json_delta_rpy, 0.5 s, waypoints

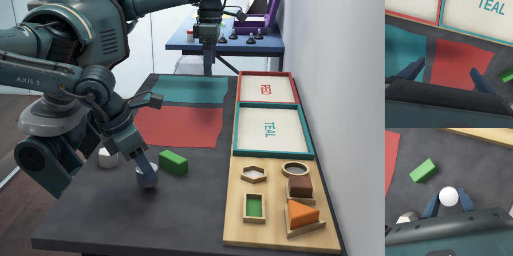R 324 -455 51, 34 21 -92, 50 -86 -1, 45. L 413 -56 155, 0 0 -100, 0 -100 0, 110. Base. Camera 517 -1148 482, -13 89 -43, 99 14 -1

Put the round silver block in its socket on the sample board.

{"right": {"position": {"x": 75.4, "y": 19.8, "z": 45.6}, "rotation": {"roll": 0.5, "pitch": -0.5, "yaw": 0.0}, "grip": 0.32}, "left": {"position": {"x": 0.0, "y": 0.1, "z": 0.0}}, "base": {"forward": -0.1, "left": 0.1, "turn_left": 0.0}}
